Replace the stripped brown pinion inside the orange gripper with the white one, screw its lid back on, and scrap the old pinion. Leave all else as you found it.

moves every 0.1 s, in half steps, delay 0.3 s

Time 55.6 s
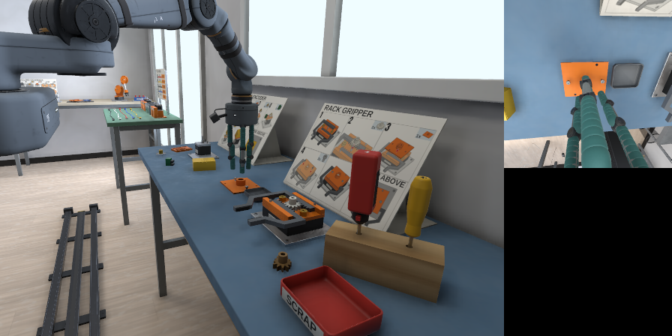C516 R491570490500600500592500462043e465464449

hold
R499514501
R499528501500500497500
R499536501
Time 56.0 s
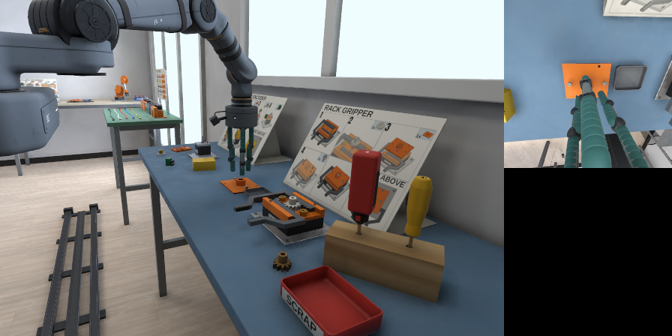C516 R491571490500600500593500462043e465464449

R497534500500500500500
R501530499
R503522500
R500512500
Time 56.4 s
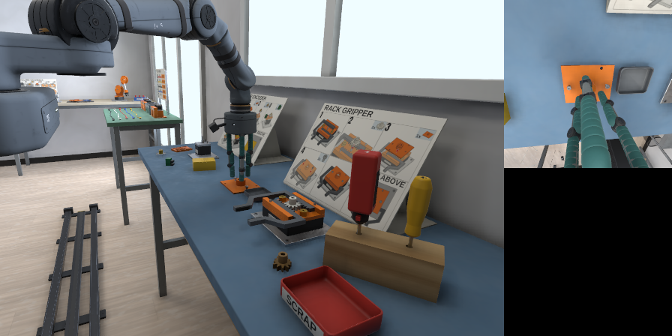C516 R491578490500600500593500462043e464469450

hold
hold
R501500499500500500478
hold
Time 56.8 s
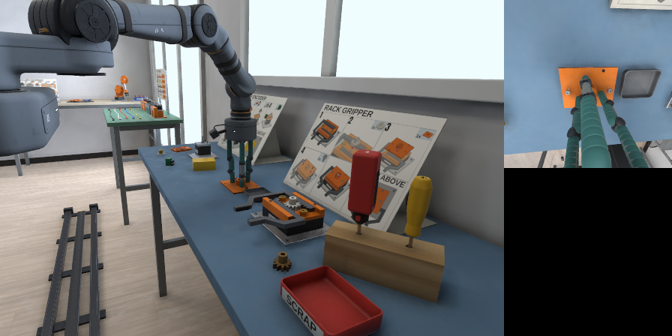C516 R491581490500600500593500462043e465471451

hold
hold
hold
hold
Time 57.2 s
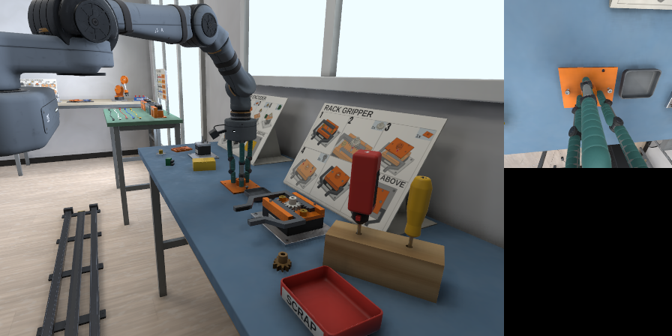C516 R491581490500600500593500462031e465471451

hold
hold
hold
hold
